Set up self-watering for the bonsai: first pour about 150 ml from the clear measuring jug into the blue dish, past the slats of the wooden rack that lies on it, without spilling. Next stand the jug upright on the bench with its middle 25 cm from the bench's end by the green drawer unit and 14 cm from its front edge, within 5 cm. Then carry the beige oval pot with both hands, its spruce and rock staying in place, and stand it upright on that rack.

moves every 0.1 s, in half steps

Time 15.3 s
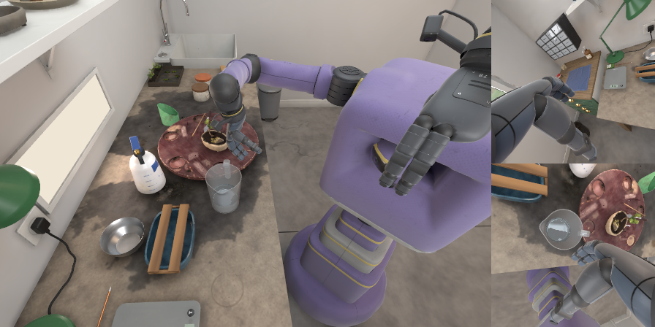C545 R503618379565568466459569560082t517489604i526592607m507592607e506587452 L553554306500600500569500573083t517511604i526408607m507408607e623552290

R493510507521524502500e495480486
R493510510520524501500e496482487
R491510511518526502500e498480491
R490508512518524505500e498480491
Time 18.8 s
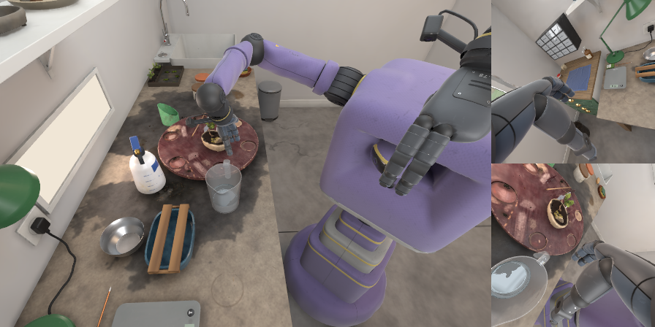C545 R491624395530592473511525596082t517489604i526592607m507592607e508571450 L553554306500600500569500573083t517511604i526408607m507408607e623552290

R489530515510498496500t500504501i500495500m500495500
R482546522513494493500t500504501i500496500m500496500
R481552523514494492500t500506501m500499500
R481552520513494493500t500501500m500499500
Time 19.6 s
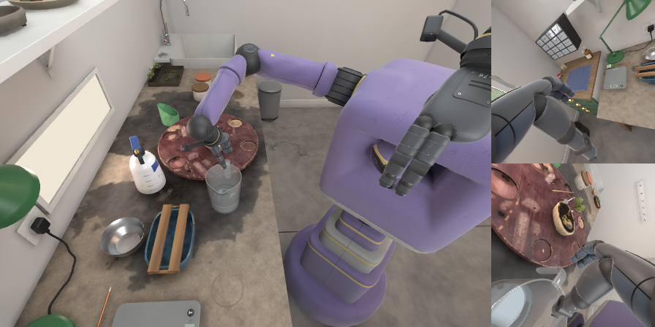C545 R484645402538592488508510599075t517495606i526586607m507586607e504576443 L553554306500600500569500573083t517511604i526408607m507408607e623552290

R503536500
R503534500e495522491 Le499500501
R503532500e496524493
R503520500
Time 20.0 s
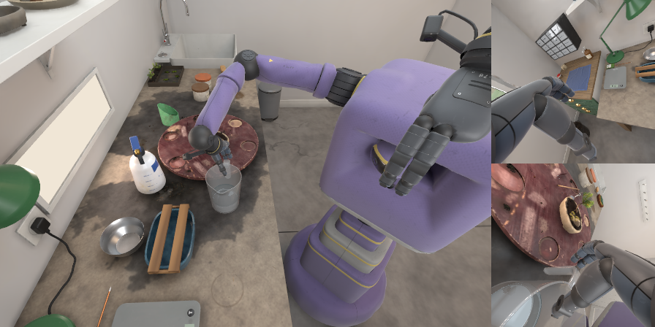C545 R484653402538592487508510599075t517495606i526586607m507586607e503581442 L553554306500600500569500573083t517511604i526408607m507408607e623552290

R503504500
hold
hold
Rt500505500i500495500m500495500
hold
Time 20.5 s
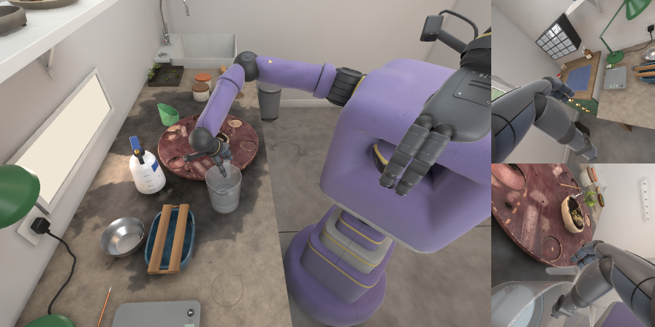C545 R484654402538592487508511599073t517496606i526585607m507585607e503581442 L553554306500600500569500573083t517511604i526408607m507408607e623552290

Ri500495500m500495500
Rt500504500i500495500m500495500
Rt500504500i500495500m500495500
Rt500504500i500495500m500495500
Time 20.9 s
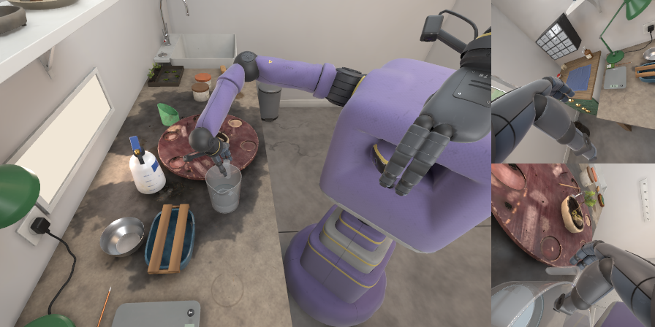C545 R484654402538592487508511599061t517501606i526578607m507578607e503581442 L553554306500600500569500573083t517511604i526408607m507408607e623552290

Rt500504500i500495500m500495500
Rt500504500i500495500m500495500
Rt500504500i500495500m500495500
Rt500504500i500495500m500495500
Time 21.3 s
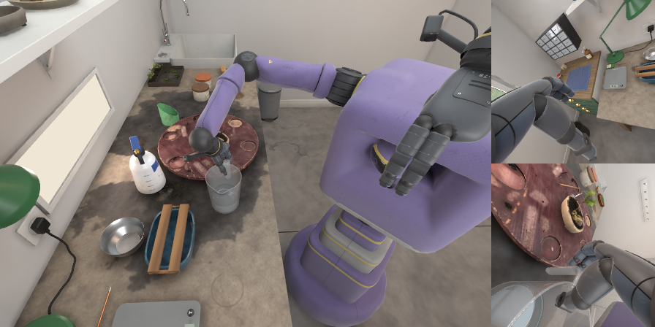C545 R484654402538592487508511599051t517506606i526572607m507572607e503581442 L553554306500600500569500573083t517511604i526408607m507408607e623552290

Rt500504500i500495500m500495500
Rt500504500i500501500m500498500
Rt500504500i500501500m500501500
Rt500504500
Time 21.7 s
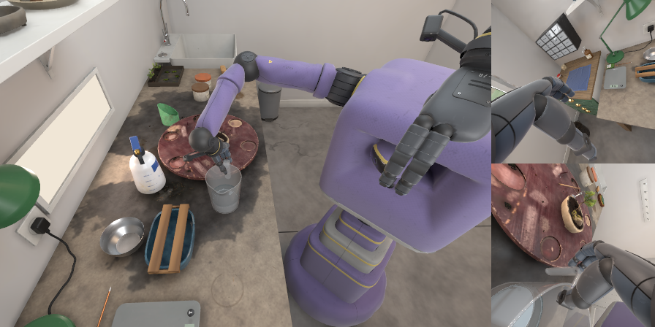C545 R484654402538592487508511599045t517510606i526571607m507571607e503581442 L553554306500600500569500573083t517511604i526408607m507408607e623552290

Rt500504500
Rt500501500i500498500m500499500
Rt501514498i500488498m500494499
Rt502526494i500480495m500489498
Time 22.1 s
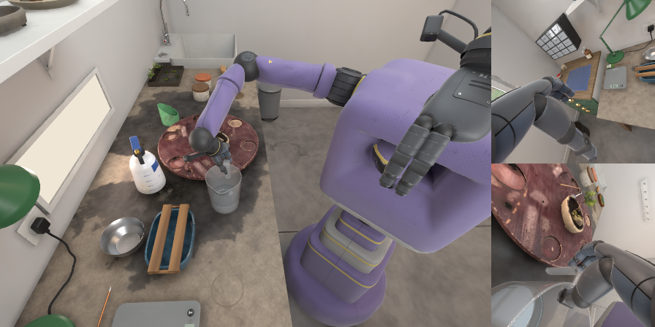C545 R484654402538592487508511599042t517512606i526570607m507570607e503581442 L553554306500600500569500573083t517511604i526408607m507408607e623552290

Rt502532490i500476493m500487497
hold
Rt503533490i500475492m500486497
hold
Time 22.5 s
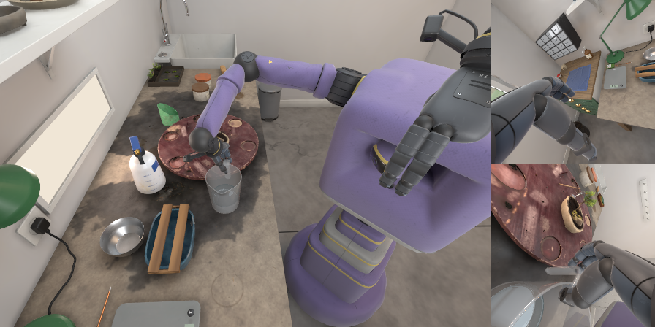C545 R484654402538592488508510599039t517514605i526569606m507569606e503581442 L553554306500600500569500573083t517511604i526408607m507408607e623552290

hold
R504474502
R503452500500498500500
R500436494497494500500
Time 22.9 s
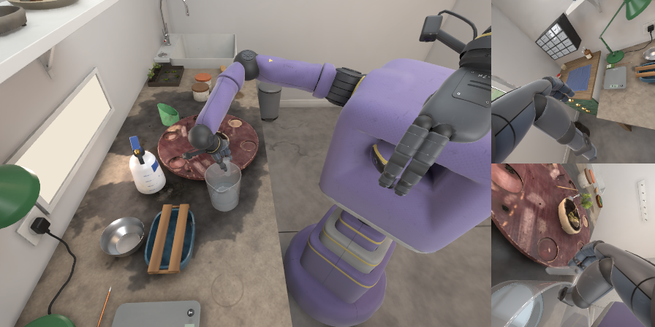C545 R484650402538592489507509599039t518514606i526569606m507569606e504580443 L552554306500600500569500573083t517511604i526408607m507408607e623552290

R496430490497490500500
R491448481499482499500
R486470470500474500500
R482486465500470500500
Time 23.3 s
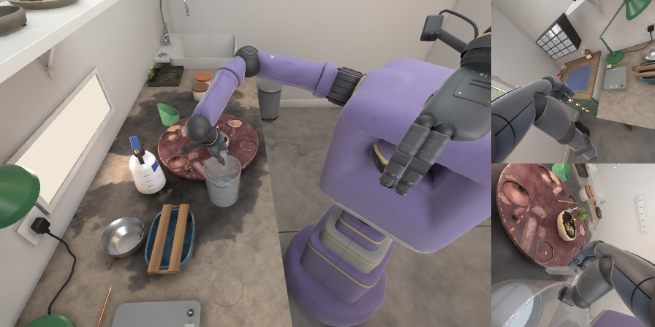C545 R482640398540592494494509599039t518514606i526569606m507569606e503576439 L553554306500600500569500573083t517511604i526408607m507408607e623552290

R482490465499468501500
R483490467499468501500e498488456
R483488467499468501500e498490456
R483488467499470501500e499494460
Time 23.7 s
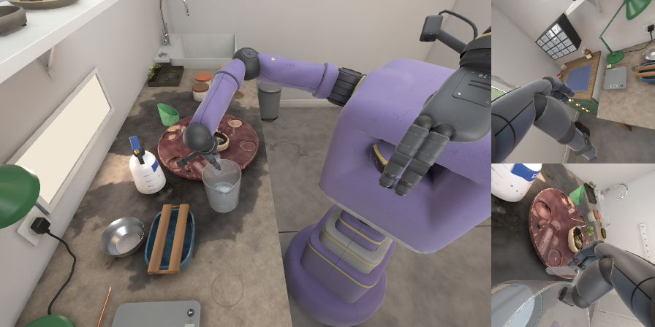C545 R477639391540592505470508595039t518514606i526569606m507569606e503574429 L553554306500600500569500573083t517511604i526408607m507408607e623552290

R483490467499470501500e500494462
R483490467499470501500e500496462
R484490468499470501500e501494463
R484490465499468501500
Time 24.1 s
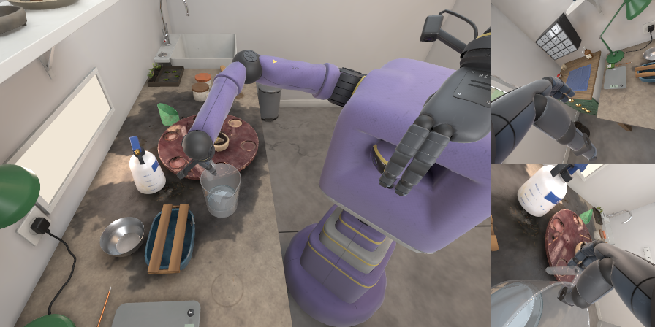C545 R473638384537592514449507586039t518514606i526569606m507569606e503573422 L553554306500600500569500573083t517511604i526408607m507408607e623552290

R486488464500468500500
R489490464500470500500t501533489
R489490464499470501500
R489488461499470501500
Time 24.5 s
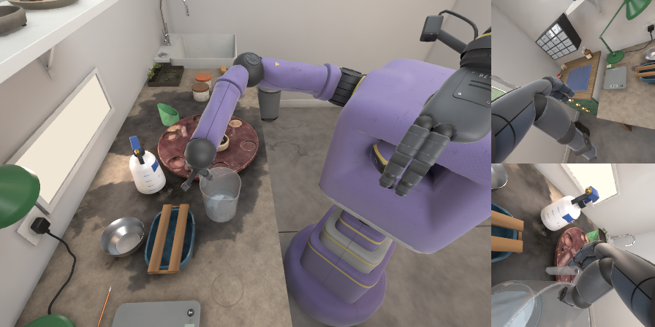C545 R469637376532592523430506571039t518514606i526569606m507569606e504572415 L553554306500600500569500573083t517511604i526408607m507408607e623552290

R492488459499470501500
R495488459500468503500
R496488460500470503500
R499488457500470503500
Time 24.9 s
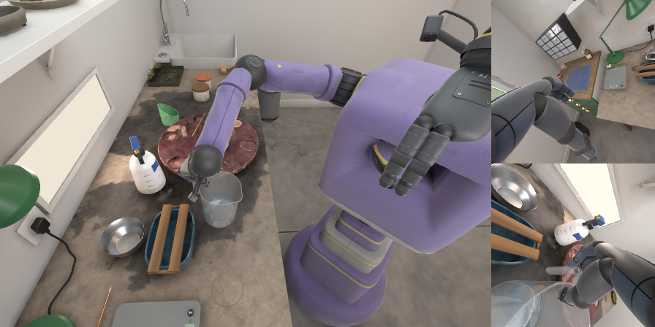C545 R467636368524592530417504555039t517514606i526569606m507569606e505571409 L553554306500600500569500573083t517511604i526408607m507408607e623552290

R498486456500470503500
R498486456499468501500
R497488459500470503500
R499488457500470503500
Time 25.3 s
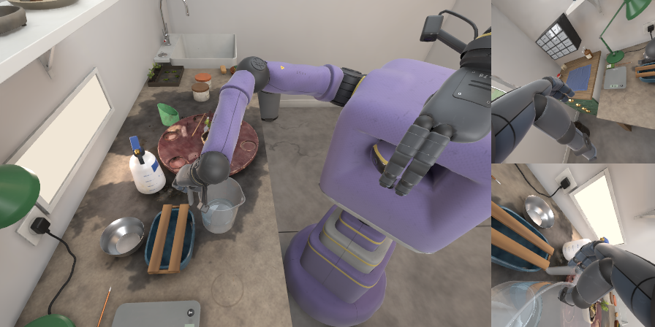C545 R465635357513592536405501532039t517514606i526569606m507569606e506571404 L553554306500600500569500573083t517511604i526408607m507408607e623552290

R498488456500470503500
R499488457500470503500
R500488459500470503500
R502488460500468503500
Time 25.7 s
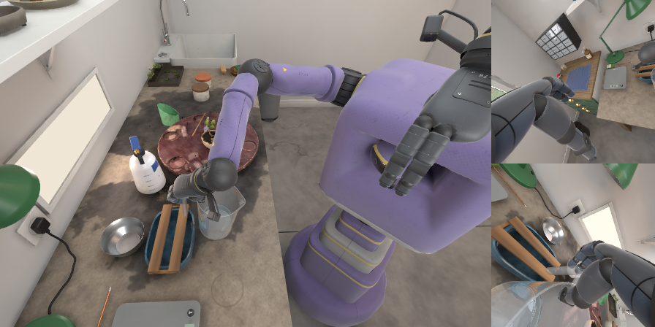C545 R463633348501592538400498509039t517514606i526569606m507569606e507570400 L553554306500600500569500573083t517511604i526408607m507408607e623552290

R504488461500468503500
R506488459500470503500
R507490461498470504500
R509490462497470503500
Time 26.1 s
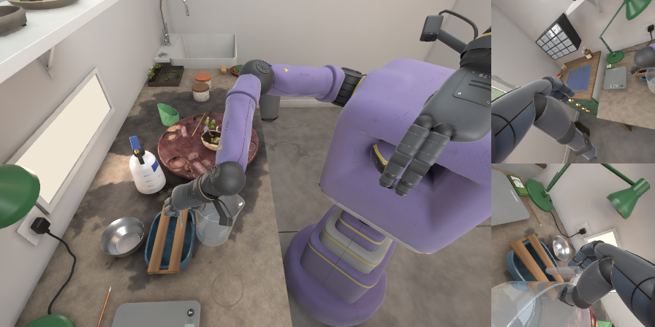C545 R463632339489592537401494485039t517514606i526569606m507569606e508570399 L553554306500600500569500573083t517511604i526408607m507408607e623552290

R510490466497472503500
R508492479499482501500
R506494495
hold
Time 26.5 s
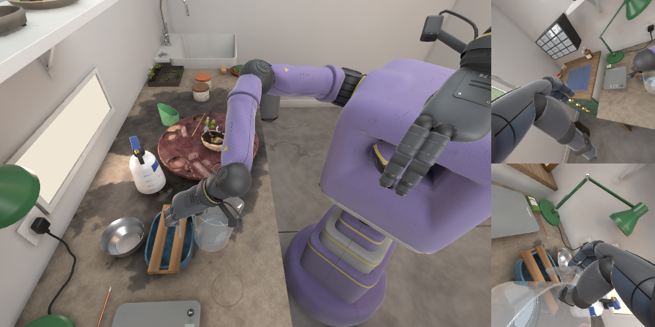C545 R464632334482592534404492472039t517514606i526569606m507569606e508570399 L553554306500600500569500573083t517511604i526408607m507408607e623552290

hold
hold
hold
hold
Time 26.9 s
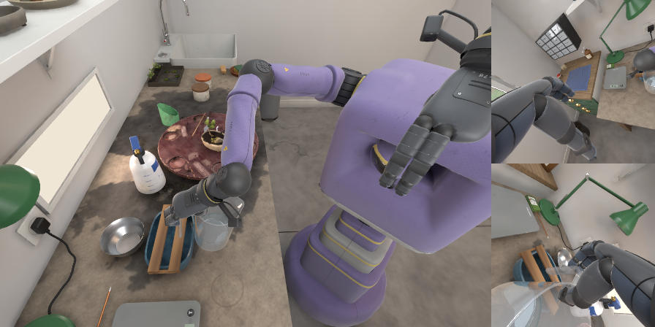C545 R464632334482593534404492472039t517514606i526569606m507569606e508570399 L553554306500600500569500573083t517511604i526408607m507408607e623552290

R503492503501500499500
hold
hold
hold
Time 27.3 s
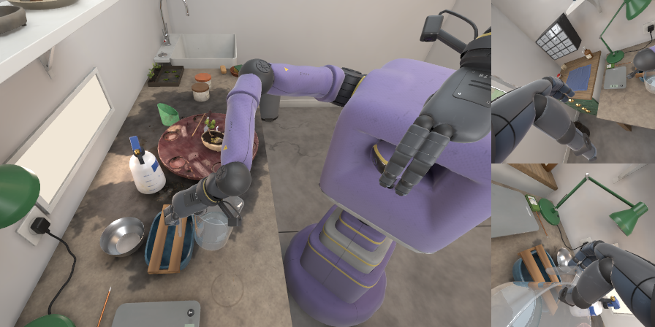C545 R464632334482592534404492472039t517514606i526569606m507569606e508570399 L553554306500600500569500573083t517511604i526408607m507408607e623552290

R509494483499488501500
R514492468498474504500
R516490464498470504500
R513490464498470504500
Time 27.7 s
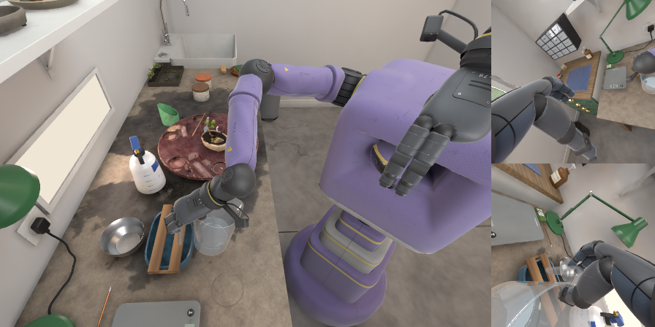C545 R465631329475592530410489458039t517514606i526569606m507569606e508570399 L553554306500600500569500573083t517511604i526408607m507408607e623552290

R513492464497470506500
R514492465497470506500
R514490465497470503500
R513490467497470503500e502500496
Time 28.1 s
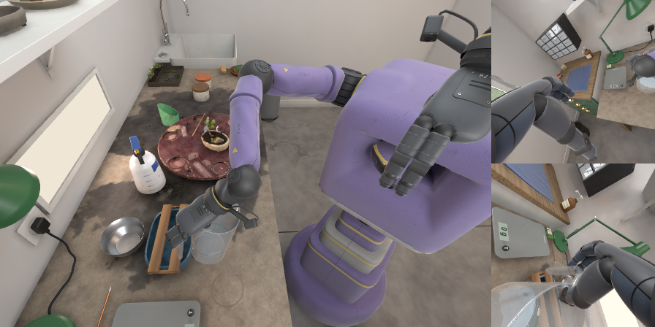C545 R467631320465591520422484439039t517514606i526569606m507569606e508570399 L553554306500600500569500573083t517511604i526408607m507408607e623552290

R514492468496470504500e502498496
R515492469494470505500
R514494474496470504500
R512496475496470504500
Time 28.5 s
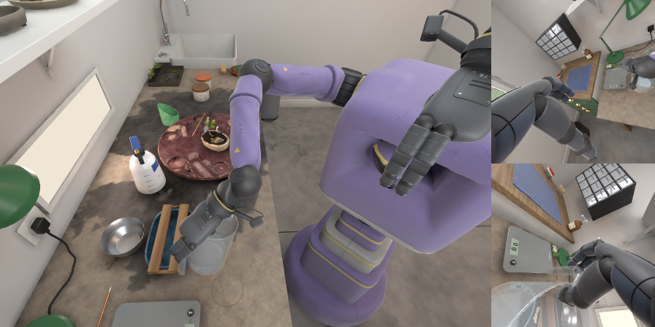C545 R469630313458590508439479424039t517514606i526569606m507569606e507571400 L553554306500600500569500573083t517511604i526408607m507408607e623552290

R514496476494472503500
R515496478491472502500
R515496481491472502500
R515498484491472502500e495510510
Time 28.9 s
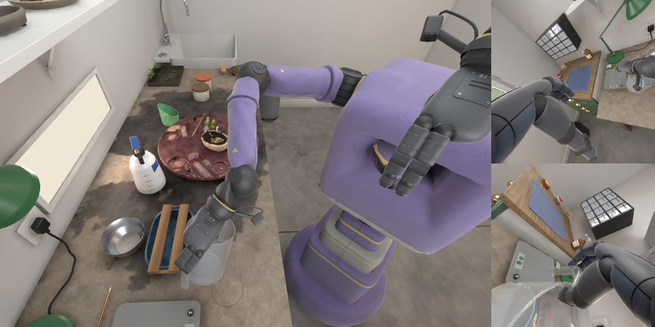C545 R471631307456589493458472414039t517514606i526569606m507569606e506573403 L553554306500600500569500573083t517511604i526408607m507408607e623552290

R513498482491472502500e497508503
R513498482493472501500
R513498482493472501500
R513496482491474502500
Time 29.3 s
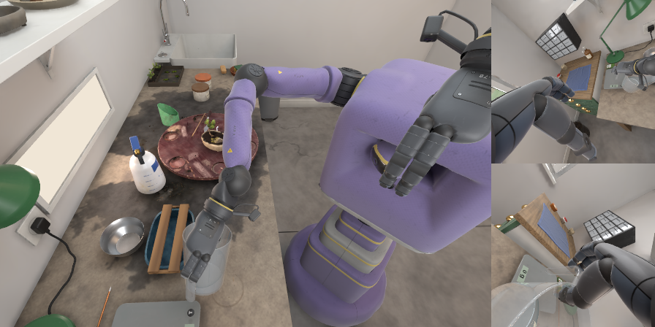C545 R474631303458588477477465409039t517514605i526569606m507569606e505576405 L553554306500600500569500573083t517511604i526408607m507408607e623552290

R515498484491474502500
R515498484491472502500
R511498482491472502500
R504498483491474502500
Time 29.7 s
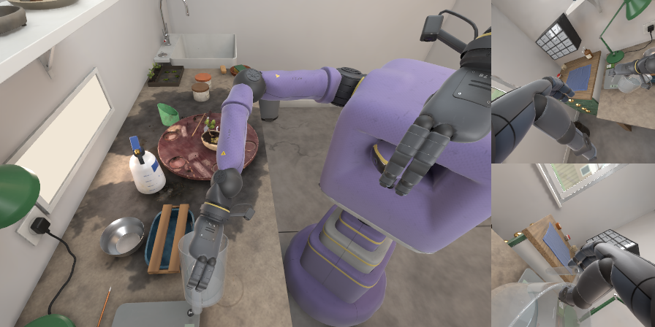C545 R476632298462585462497458409039t516514605i526569606m507569606e504579405 L553554306500600500569500573083t517511604i526408607m507408607e623552290

R487496482489478502500
R467492484489482502500
R451492491490490501500
R445486496490498501500
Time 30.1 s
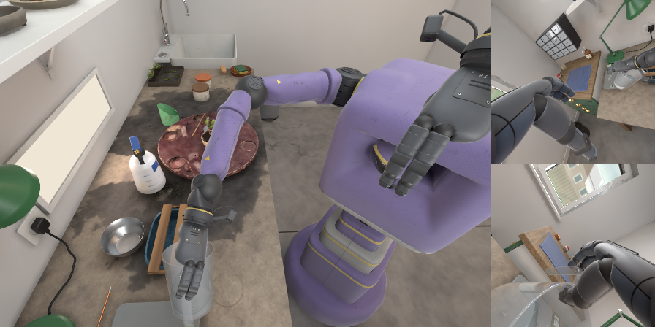C545 R468632294467580451510451413039t516514605i526569606m507569606e505582400 L553554306500600500569500573083t517511604i526408607m507408607e623552290

R446488501493504501500
R448488502496508501500
R446488503496508501500
R448488502494508500500
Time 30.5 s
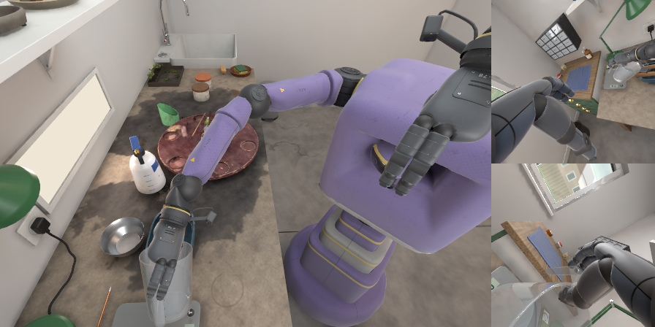C545 R455630294465578448506446416039t516514605i526569606m507569606e507585394 L553554306500600500569500573083t517511604i526408607m507408607e623552290

R453490502496508498500
R463488504497506500500
R483490505
R498492504
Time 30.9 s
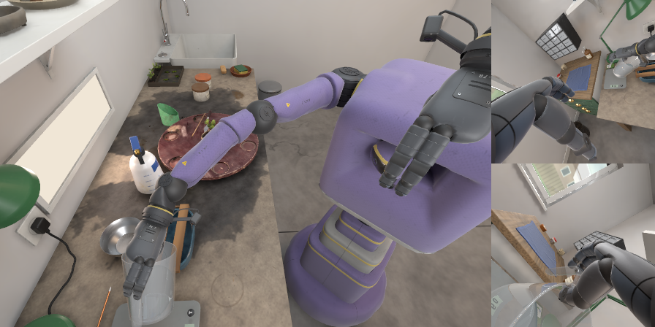C545 R446630294463577447503444417039t516514605i526568606m507568606e511592386 L553554306500600500569500573083t517511604i526408607m507408607e623552290

hold
R507494505500502503500
hold
Rt504533489i500476492
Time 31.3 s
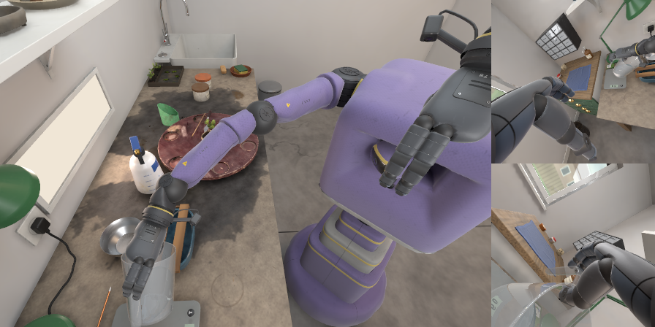C545 R446629294462576447503444417039t516514605i526568606m507568606e511592386 L553554306500600500569500573083t517511604i526408607m507408607e623552290

hold
hold
hold
hold
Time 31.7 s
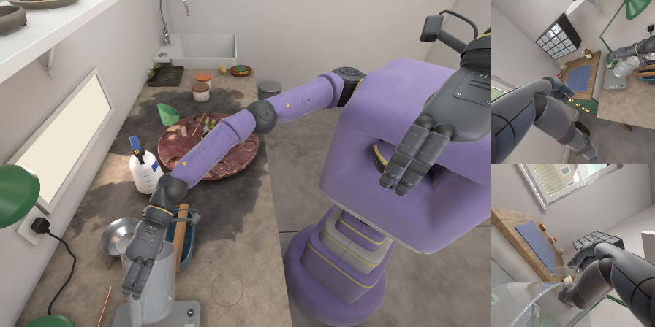C545 R446629294462576447503444417039t517513605i526568606m507568606e511592386 L553554306500600500569500573083t517511604i526408607m507408607e623552290

hold
hold
hold
hold
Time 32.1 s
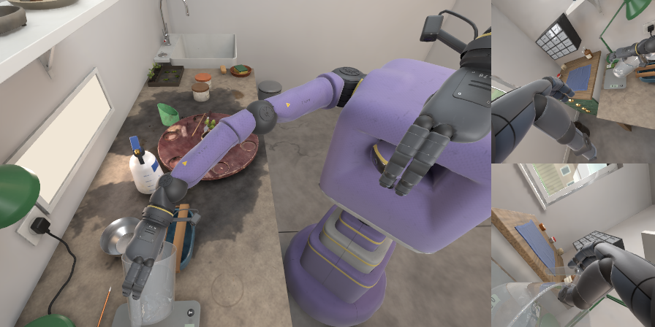C545 R446629294462576447503444417039t517513605i526568606m507568606e511592386 L553554306500600500569500573083t517511604i526408607m507408607e623552290

hold
hold
hold
hold
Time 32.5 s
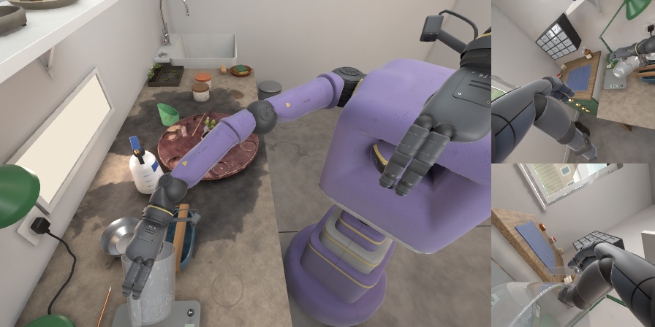C545 R446629294462576447503444417039t517513605i526568606m507568606e511592386 L553554306500600500569500573083t517511604i526408607m507408607e623552290

hold
hold
hold
hold
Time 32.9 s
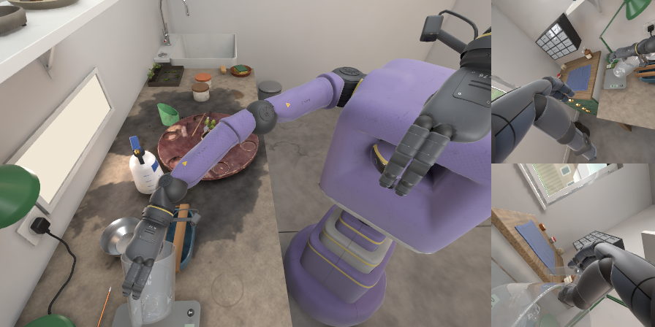C545 R446629294462576447503444417039t517513605i526568606m507568606e511592386 L553554306500600500569500573083t517511604i526408607m507408607e623552290

hold
hold
hold
hold
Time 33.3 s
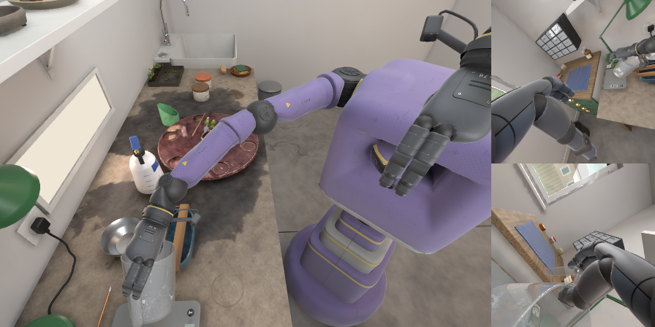C545 R446629294462576447503444417039t517513605i526568606m507568606e511592386 L553554306500600500569500573083t517511604i526408607m507408607e623552290

hold
hold
hold
hold
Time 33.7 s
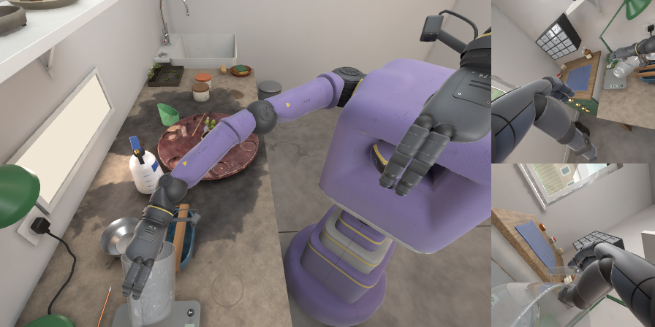C545 R446629294462576447503444417039t517513605i526568606m507568606e511592386 L553554306500600500569500573083t517511604i526408607m507408607e623552290

hold
hold
hold
hold
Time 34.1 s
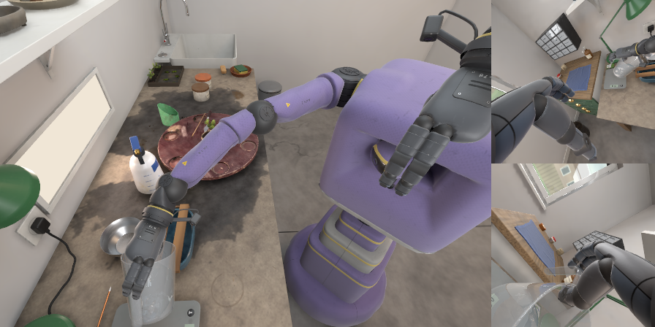C545 R446629294462576447503444417039t517513605i526568606m507568606e511592386 L553554306500600500569500573083t517511604i526408607m507408607e623552290

hold
hold
hold
hold
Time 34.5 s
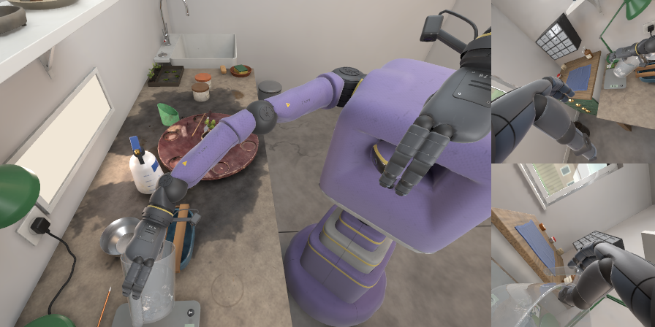C545 R446629294462576447503444417039t517513605i526568606m507568606e511592386 L553554306500600500569500573083t517511604i526408607m507408607e623552290

hold
hold
hold
hold
